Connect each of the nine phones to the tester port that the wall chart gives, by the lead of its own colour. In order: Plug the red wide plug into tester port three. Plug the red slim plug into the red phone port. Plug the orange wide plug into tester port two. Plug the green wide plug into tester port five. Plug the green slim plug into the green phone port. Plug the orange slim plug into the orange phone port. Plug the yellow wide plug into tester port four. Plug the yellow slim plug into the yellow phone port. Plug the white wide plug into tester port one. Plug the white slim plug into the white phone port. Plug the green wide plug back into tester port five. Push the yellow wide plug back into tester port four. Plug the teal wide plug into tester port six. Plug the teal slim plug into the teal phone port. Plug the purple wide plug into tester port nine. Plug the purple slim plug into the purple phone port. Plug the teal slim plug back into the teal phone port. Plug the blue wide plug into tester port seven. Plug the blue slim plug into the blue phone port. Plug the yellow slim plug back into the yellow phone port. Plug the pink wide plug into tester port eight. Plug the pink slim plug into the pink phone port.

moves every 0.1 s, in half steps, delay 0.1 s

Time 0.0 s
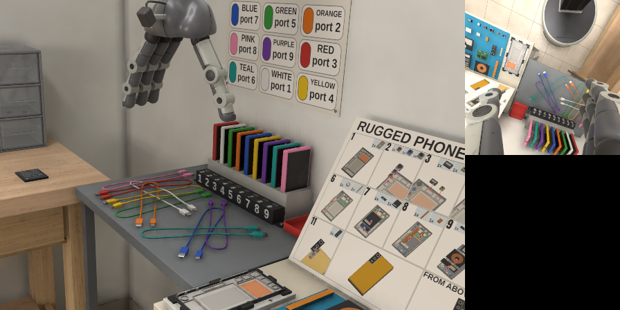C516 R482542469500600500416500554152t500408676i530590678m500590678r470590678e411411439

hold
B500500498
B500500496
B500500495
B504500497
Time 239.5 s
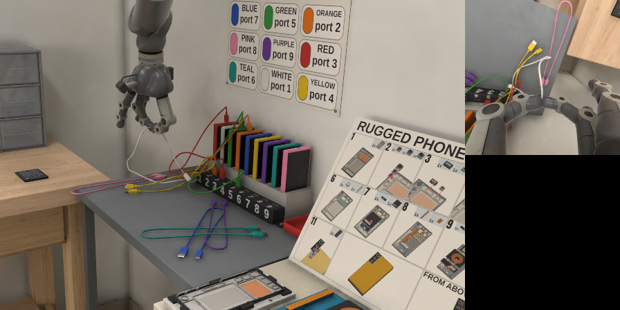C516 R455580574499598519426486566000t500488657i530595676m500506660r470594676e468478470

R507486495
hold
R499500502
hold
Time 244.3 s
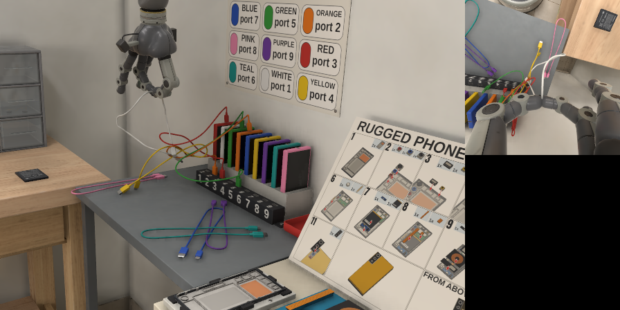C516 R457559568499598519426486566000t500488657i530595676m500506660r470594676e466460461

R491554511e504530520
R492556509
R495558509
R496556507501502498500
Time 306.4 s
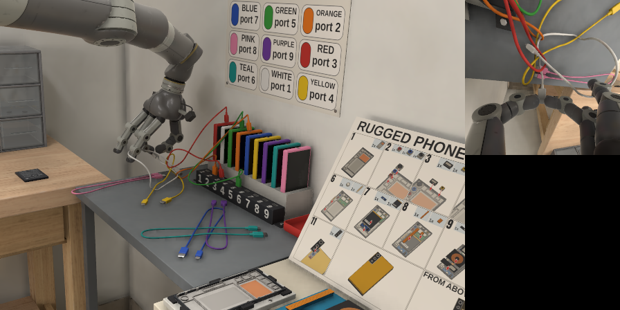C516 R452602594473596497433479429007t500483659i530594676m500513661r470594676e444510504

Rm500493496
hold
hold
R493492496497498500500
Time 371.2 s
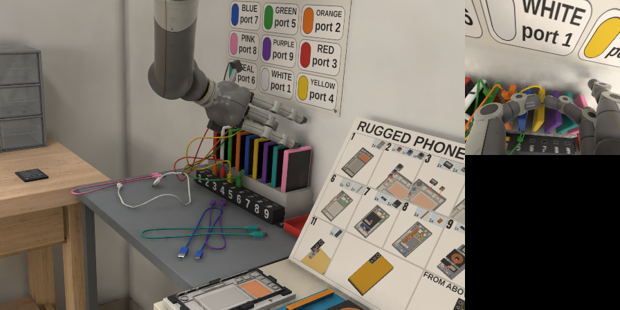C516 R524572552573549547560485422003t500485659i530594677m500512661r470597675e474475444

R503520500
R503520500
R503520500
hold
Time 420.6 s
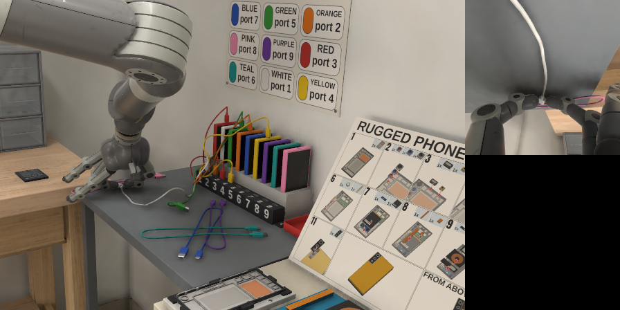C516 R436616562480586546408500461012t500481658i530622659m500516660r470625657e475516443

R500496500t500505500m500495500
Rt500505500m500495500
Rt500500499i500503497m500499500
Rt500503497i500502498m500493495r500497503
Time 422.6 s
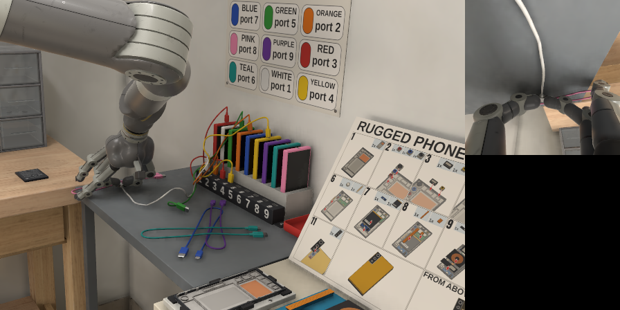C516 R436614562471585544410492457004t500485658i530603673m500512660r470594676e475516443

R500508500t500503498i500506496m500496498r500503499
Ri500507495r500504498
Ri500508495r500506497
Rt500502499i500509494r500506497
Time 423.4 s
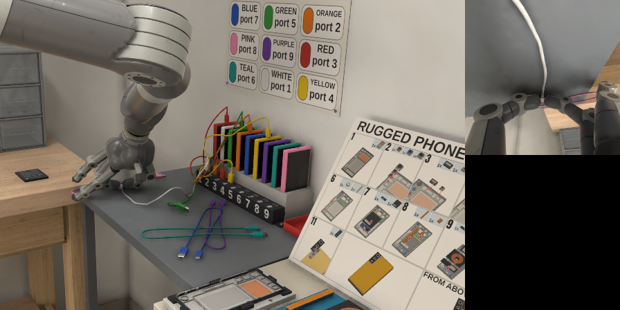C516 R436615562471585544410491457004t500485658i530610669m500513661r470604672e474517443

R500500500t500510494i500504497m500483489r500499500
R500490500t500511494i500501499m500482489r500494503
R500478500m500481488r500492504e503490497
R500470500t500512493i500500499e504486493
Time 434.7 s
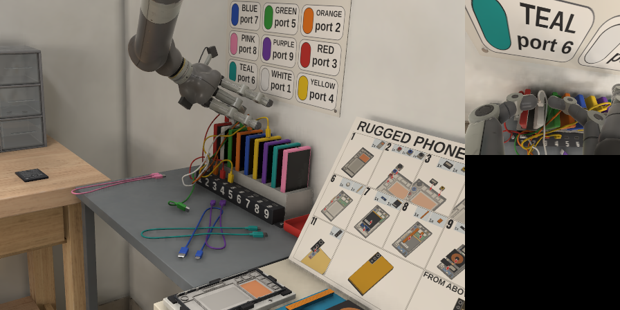C516 R506569580569559541558489419017t500479658i530625657m500519660r470623659e470480466

hold
Rt500501500
hold
Rt500504500m500496500r500502498
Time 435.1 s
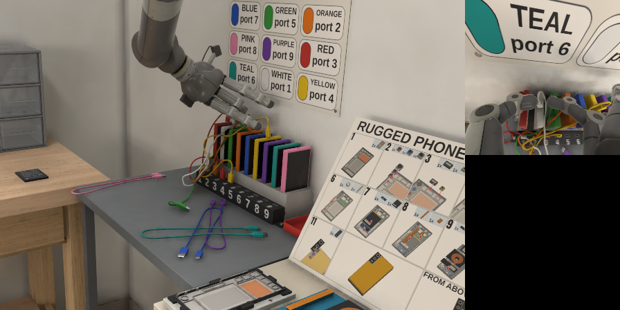C516 R507569581569561539556490418016t500479658i530625657m500518660r470622659e469480467

R502502501t500505500m500495500
R502502504m500495500
Rt500499500m500499500
R502504501t500503498i500497502m500494497r500502498
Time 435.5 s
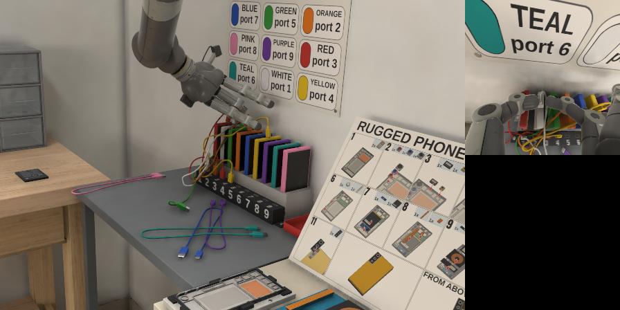C516 R507569581569561539556490418008t500483658i530625657m500514660r470621660e469480467

R502506501t500506496i500493506m500488493r500498501
R500508500t500510495i500493506m500484491r500495504
R501508498i500492506m500489494r500493505
R503512497t500505498i500492506m500494498r500492506
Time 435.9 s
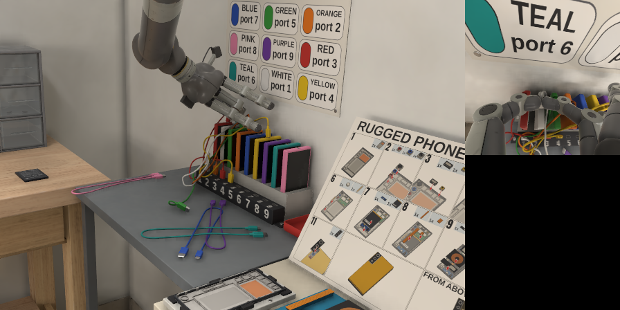C516 R507570581569561539556490418000t500485656i530619661m500508657r470616665e469481468

R503514497t500503499i500492505m500497499
R503516497i500492505m500497500
R503518497t500502500i500492505m500498500
R501522496t500501500i500492505m500499500r500502498
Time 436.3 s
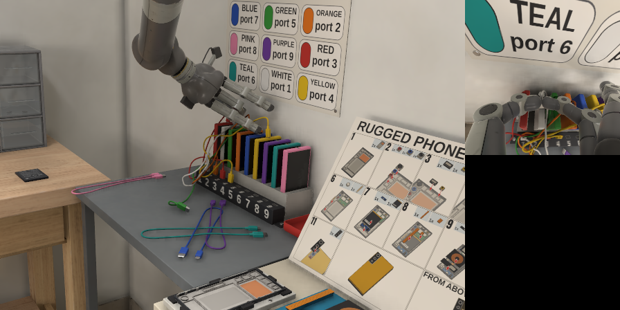C516 R507570581569561540556490418000t500486656i530610668m500509658r470608671e469481468

R501524496t500501501m500499501r500504497
R502526494t500500501i500500501r500506496
Ri500504498r500508494
Ri500506497m500500501r500508494
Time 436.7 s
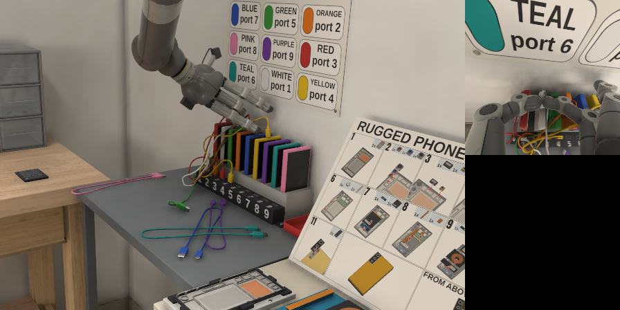C516 R507570581569560540556490418000t500486656i530603672m500509658r470608671e469481468

Ri500505496r500506495
Ri500504497r500507495
Ri500503497
R502526494i500503498
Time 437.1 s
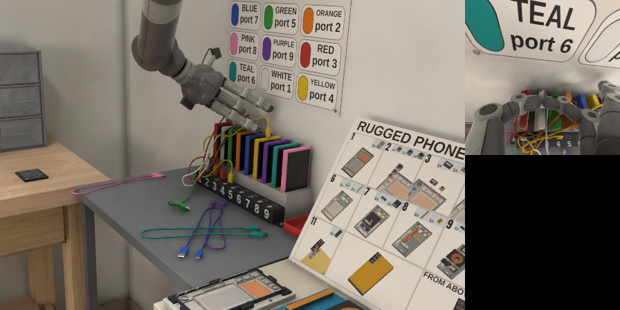C516 R507570581569560540556490418000t500486656i530609669m500509658r470611668e469481468

R502528491r500503497
R502530491
R503530490
Rr500496503
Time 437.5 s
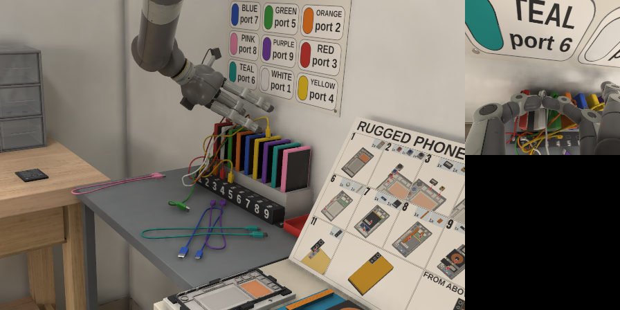C516 R507571580569560540556490418000t500486655i530612667m500510658r470616664e469481468

R502526494t500501502i500498502m500498500r500493505
Ri500495503r500492505
Ri500494504r500494504
Rr500494503
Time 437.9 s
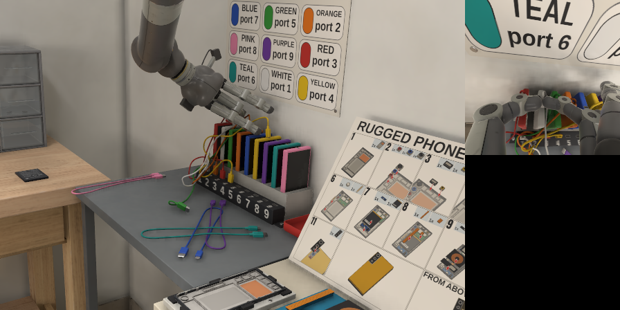C516 R507571580569560540556490418000t500487655i530610668m500510659r470611668e469481467

R502528494
R502530494e504522498
Rt500500502m500498500r500501500e504522498
R504530495i500501499
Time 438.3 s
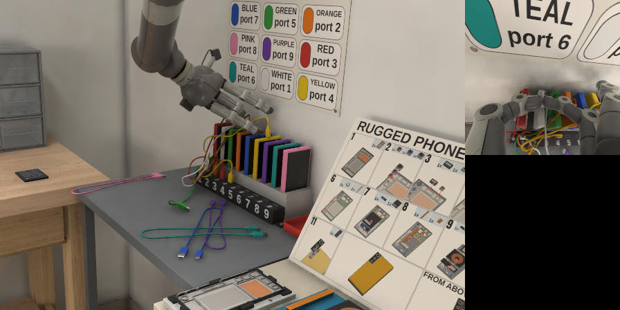C516 R507571580569560540556490418000t500487655i530606671m500510659r470605671e470482467

Rr500502499
hold
R504528495i500502499r500501499
R503516497t500498502i500505497m500501500r500505497
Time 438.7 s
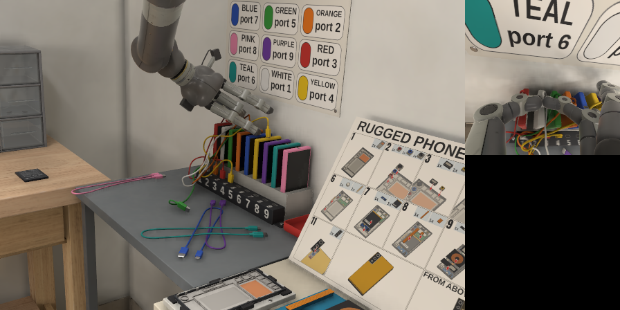C516 R507571580569560540556490418000t500487655i530607670m500510659r470607670e470482467

R501506498t500495503i500512492m500505501r500512492
R500504500499500502500t500493502i500515489m500507501r500516488
Rt500493503i500512490m500507502
R501504498t500493503m500506501
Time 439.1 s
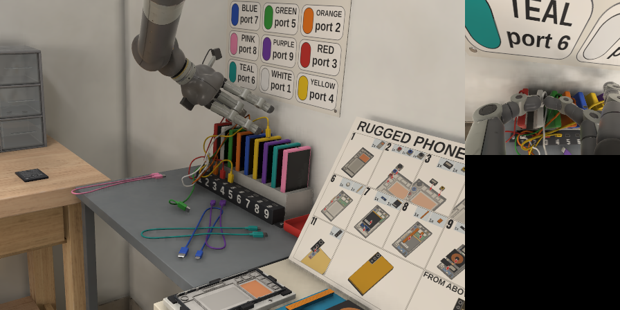C516 R507571580568561540556490418005t500485656i530618663m500514659r470618663e470481466

R498502499t500494503i500502498m500505501
R487492491499496502500i500503497
R473480482496490505500t500495502i500503497
R470466477491478508500t500499501i500505496m500499500
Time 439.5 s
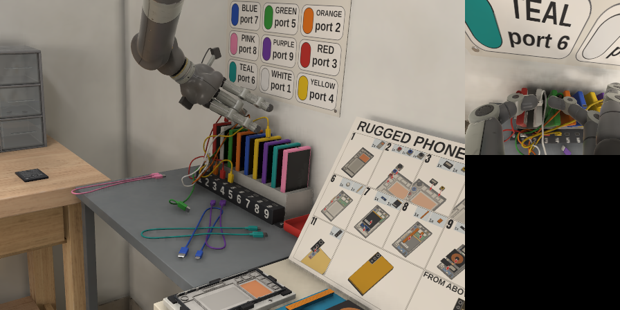C516 R505570579567562540557490419017t500479658i530621661m500520660r470624657e470480465

R468464475485468514500t500501500i500503497m500498500e504446443
R467468471482460518500t500502500e502446436
R465474467479454519500t500502499i500505496e492432445
R465486464477454515500i500503497
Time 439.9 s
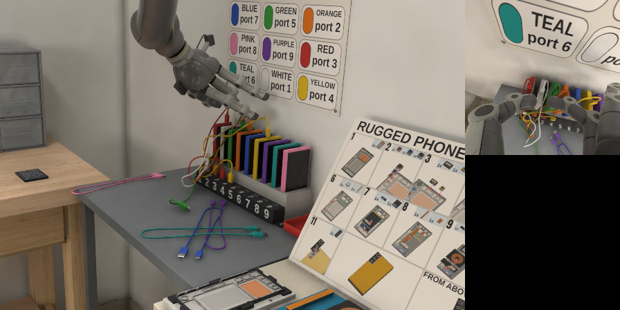C516 R498563574552572547575489434017t500478659i530620661m500519660r470624657e470468454

R463500463475456510500
R463514460474456509500i500505496e497482473
R463520457471454509500i500505496e505502473
R461524456471454509500e507512480
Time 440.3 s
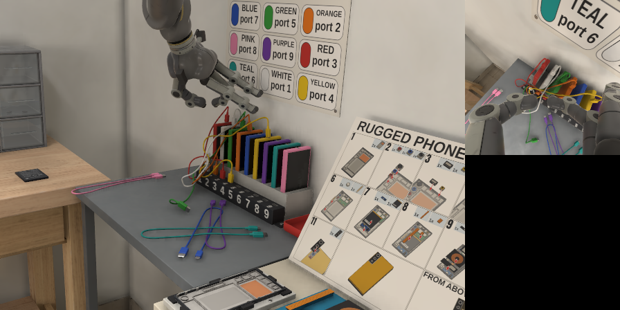C516 R489563565530584546593486465015t500479658i530619662m500518660r470624657e468458446

R461524456471452509500i500503497e507514485
R460526455469452508500e509522492
R463528455469452505500e511528499
R464532456470452501500e509524508
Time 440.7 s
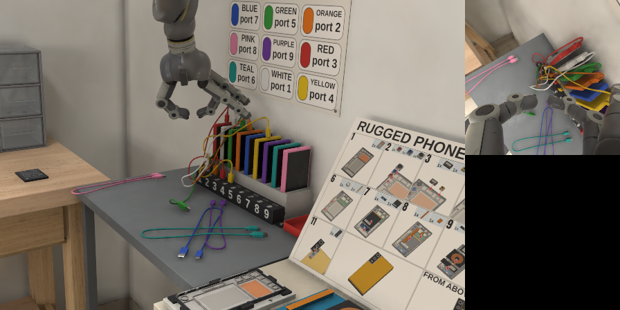C516 R480568555511594534599487504015t500479658i530624658m500518660r470624657e470461442

R464536456471452494500e503514518
R464540456471452491500e500510524
R468540457471452491500e499510528
R476542458472452487500e498510533
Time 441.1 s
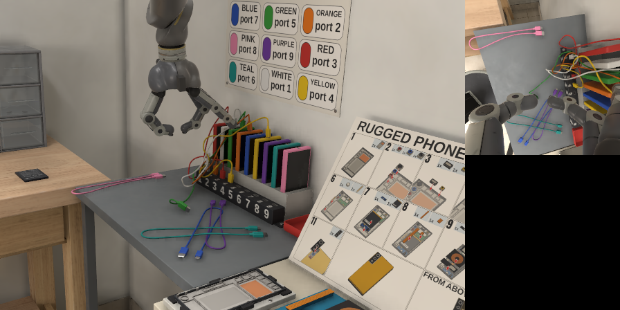C516 R472576545505599516590489542015t500480658i530625657m500518660r470624657e471465445

R483548459476454482500
R490552465477454480500
R501554472479454479500
R514554480483454477500e501526530
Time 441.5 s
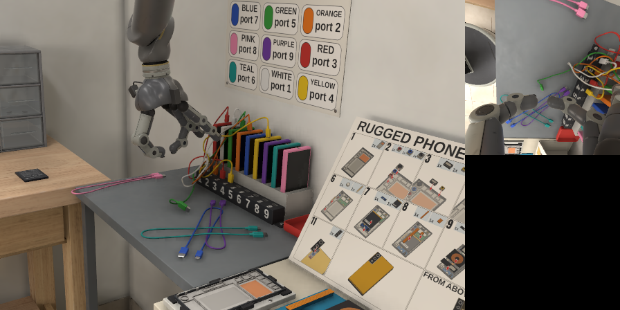C516 R468586535515599500567490573015t500480658i530625657m500518660r470624657e471467452

R526552488485454474500e502532528
R531550495487456475500
R530548499490460478500
R523548501494470482500
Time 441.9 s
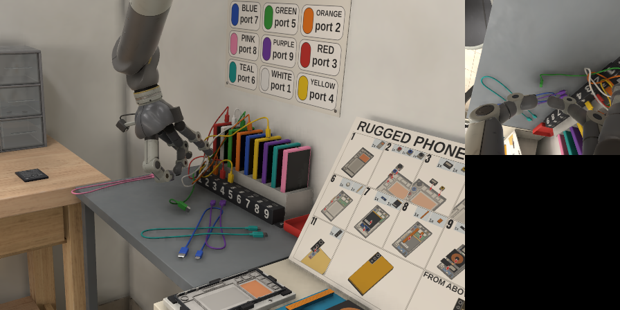C516 R474598532533594497535491593015t500480658i530625657m500518660r470624657e471474458

R510546501498484490500e505538510
R500534500501494496500e505530504
R500514500
hold
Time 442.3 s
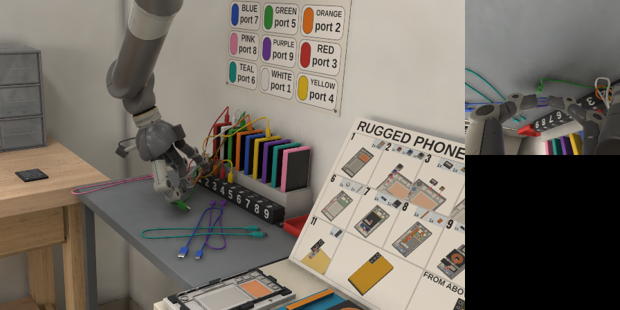C516 R477608532541591499520491598015t500480658i530625657m500518660r470624657e471481461

hold
R498498496m500499500
R487492481t500505500m500495500
R476486466
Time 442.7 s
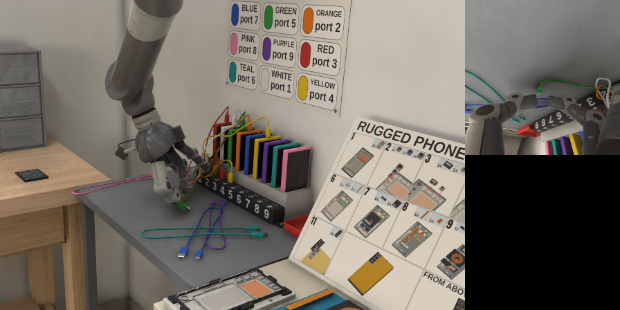C516 R477608532541591500520491598015t500480658i530625657m500518660r470624657e471480461

R473482458m500495500e500478482
R474482459500504500500t500504500m500495500e500478482
R484488476499514502500t500503500m500495500e497486497
R497496492500524500500t500504500m500495500e494494516
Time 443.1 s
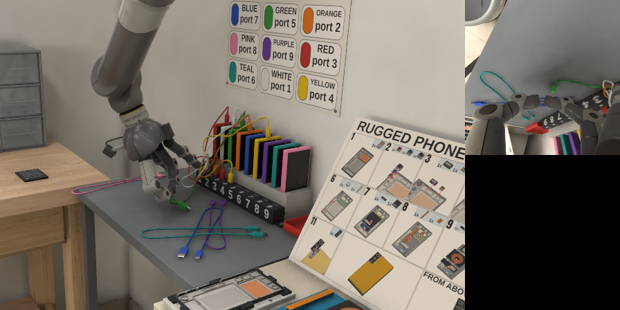C516 R471604524542591500521490597004t500484658i530625657m500512660r470624657e472475457

R500500500500532500500t500504500m500494500e491500529
R502500501500534500500t500504500m500497500
R503498500500534500500t500501499m500497498
R503498500500532500500t500502498i500495505m500496497r500495504
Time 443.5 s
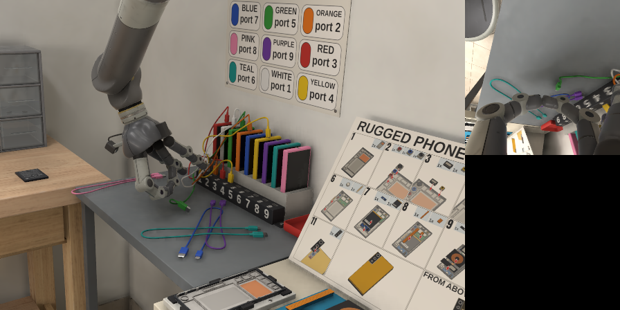C516 R471604523541591491542490590000t500488659i530625657m500508661r470624657e470474461

R508500507500528500500i500493506r500494505e494506519
R511502515500522500500t500502499i500493506r500494505e495512522
R515506523500518500500i500495504r500494505e495516525
R517508533500516500500i500495504r500494505e494520529
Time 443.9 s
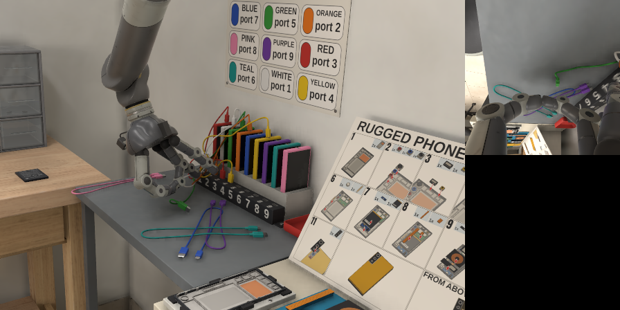C516 R472604524538591483561490579000t500488658i530619662m500507660r470619661e468475466

R517508536500514500500r500494505e493520526
R516506530500512500500i500497502r500495503e493518523
R510504516m500497498r500497502
R503500505501502498500t500504498m500492496r500499500
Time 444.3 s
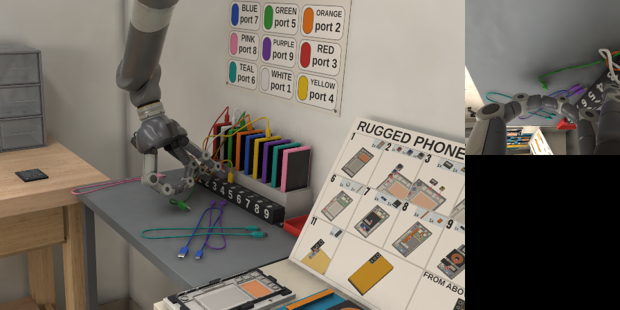C516 R476606531535591478570490571000t500488658i530614666m500507660r470612667e467479472

Rt500509495i500498501m500484491r500499500
Rt500514491i500495503m500477484r500495503
R500502500t500514491i500492505r500492505
R503512500i500492505r500492504
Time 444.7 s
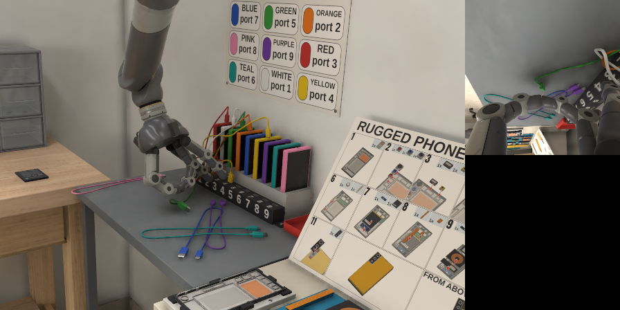C516 R476606532536591478570489570000t500489657i530611668m500506660r470609668e467479472

R503522500i500492505r500492505
R500522500i500492504r500493504
R497516500i500494503r500494503
R496512499t500511493i500493503m500481487r500493503
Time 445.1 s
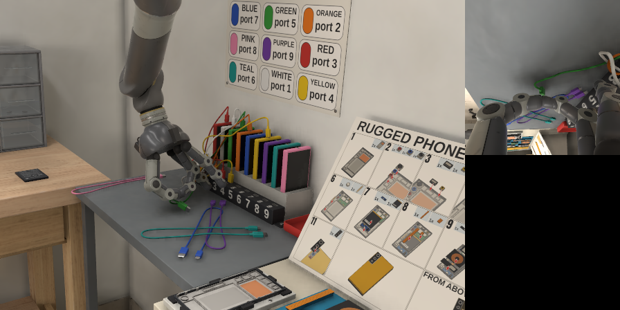C516 R477609532535591478570490570000t500489657i530601673m500506660r470600674e467482473

R496510499t500508495i500491504m500487491r500491504
R494508498t500504497i500491504m500493495r500491504
R494508498t500499499i500491504m500499498r500491503
R494508495t500498499i500499500m500501499r500501499
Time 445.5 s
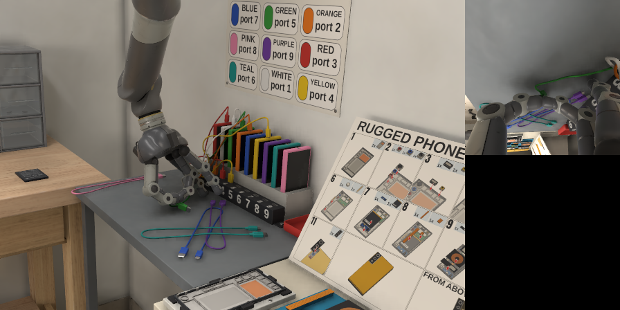C516 R476612531536591478570489570000t500489657i530592678m500506660r470590678e467483474

R494508495i500509496r500512495
R494508495i500513494r500517492
R494508498i500513493r500515493
Rt500502499i500511494m500496498r500512494
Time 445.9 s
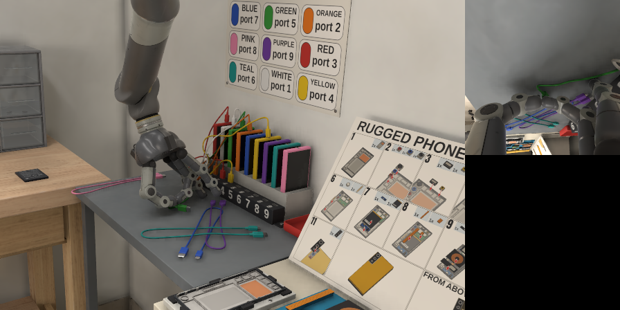C516 R475613530536591479570489570000t500486657i530598675m500508659r470597675e467484474

Rt500504498i500501499m500493497r500501499
Rt500501500i500492504m500499500r500492504
R501502498t500500501i500495503m500501501r500495502
Ri500502499r500502499
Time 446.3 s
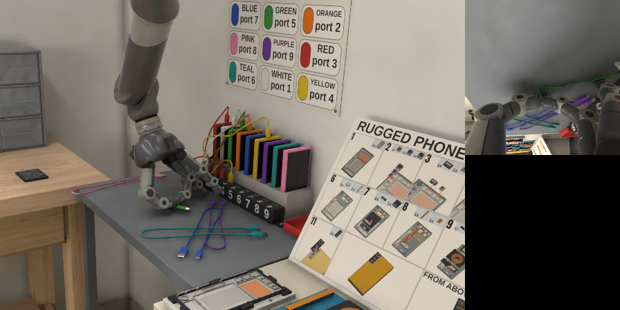C516 R474614530536591478570489571000t500487656i530603672m500506658r470603672e467484475

Ri500505497r500507497
Ri500506497r500507496
Rt500503498i500506497m500496498r500506497
Rt500508495i500503498m500487492r500502498
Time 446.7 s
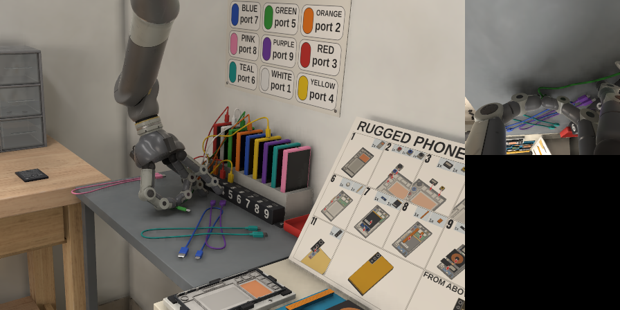C516 R474614530536591479570489571000t500486657i530606670m500508659r470607670e467484474

Rt500512492i500497501m500481487r500496502
Rt500507495i500492505m500488492r500492505
Rt500503498i500492505m500495497r500492505
Rt500499500i500492505m500501500r500492504
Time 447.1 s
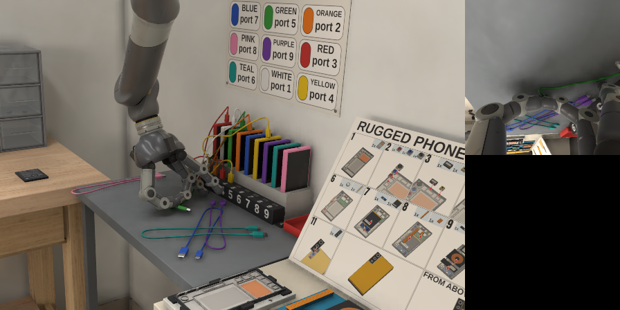C516 R474614530536591478570489571000t500488656i530606670m500505658r470605671e467484474

R500494500t500497501i500493503m500503501r500494503e504502493
R500486500i500499500r500499500
R503482497i500504498r500506497
R508478497t500506497i500509495m500491495r500509495
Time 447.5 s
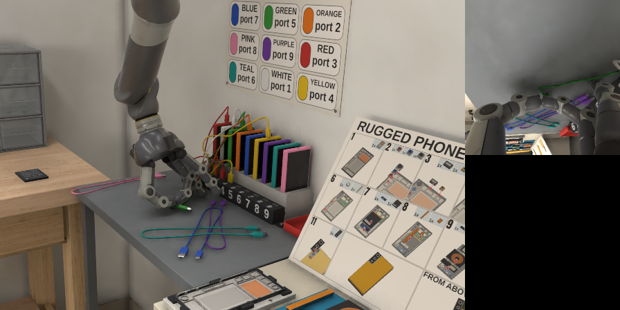C516 R474612530536591479570489571000t500486656i530599675m500508659r470598675e467484473

R507484498t500512494i500504497m500482489r500506497
R504492498t500500501i500521485m500502502r500522484
Rt500499502m500505503
hold
